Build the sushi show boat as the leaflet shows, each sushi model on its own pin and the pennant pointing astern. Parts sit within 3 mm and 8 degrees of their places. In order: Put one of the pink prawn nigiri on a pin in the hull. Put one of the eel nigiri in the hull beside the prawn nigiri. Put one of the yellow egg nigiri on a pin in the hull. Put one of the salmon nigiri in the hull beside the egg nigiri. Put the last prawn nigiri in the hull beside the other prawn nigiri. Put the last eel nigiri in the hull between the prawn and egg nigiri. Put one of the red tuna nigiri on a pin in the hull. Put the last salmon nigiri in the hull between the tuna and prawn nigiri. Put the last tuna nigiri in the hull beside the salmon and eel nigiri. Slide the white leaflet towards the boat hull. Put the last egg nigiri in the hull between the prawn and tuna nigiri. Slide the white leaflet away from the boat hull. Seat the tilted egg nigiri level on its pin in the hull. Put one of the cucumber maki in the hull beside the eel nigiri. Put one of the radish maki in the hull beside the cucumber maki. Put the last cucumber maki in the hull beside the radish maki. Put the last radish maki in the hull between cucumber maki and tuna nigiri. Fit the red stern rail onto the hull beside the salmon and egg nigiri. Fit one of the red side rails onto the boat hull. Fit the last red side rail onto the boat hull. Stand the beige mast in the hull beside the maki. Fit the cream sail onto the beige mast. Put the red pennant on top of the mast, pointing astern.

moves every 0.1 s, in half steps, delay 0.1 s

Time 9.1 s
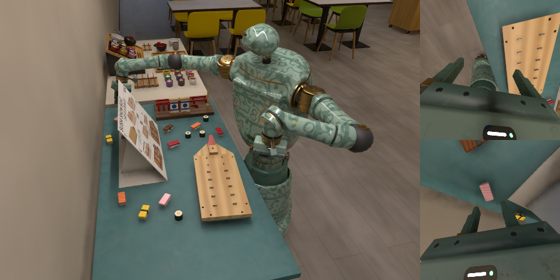C535 R373716635484595473585500448046e455659661 L554690470500600500405500530110e625649461

hold
hold
hold
hold
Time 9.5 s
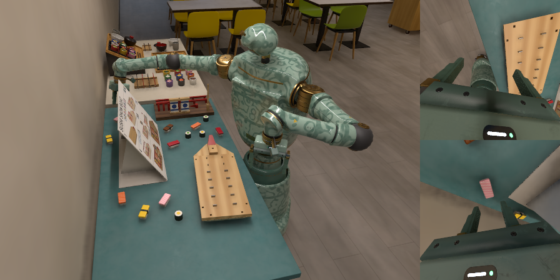C535 R372716634484595473586500449046e453659661 L555690470500600500404500529110e626649464

hold
hold
hold
R498512508
R495526515
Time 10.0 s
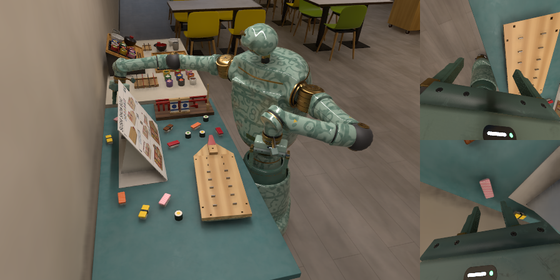C535 R372716634484595473586500449046e453659661 L555690471500600500404500529110e626649464

R495548517502502501500
R496560513
R499556508
R501542504
